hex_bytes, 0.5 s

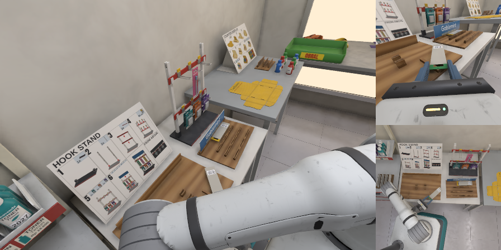R 73 670 342, -18 17 97, 98 -1 19, 45. Base. Camera 1415, -5 64 76, 100 8 0

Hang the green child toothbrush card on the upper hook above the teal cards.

A047FD7A37D68108469CA800800800
